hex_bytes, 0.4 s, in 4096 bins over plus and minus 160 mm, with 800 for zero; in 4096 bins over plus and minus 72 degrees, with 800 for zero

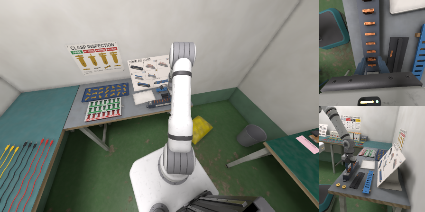R 100 702 669, 0 100 0, -25 0 97, 34. Camera 766, 0 77 64, 100 0 0

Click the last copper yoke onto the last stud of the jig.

80684A6C880380175BAFB
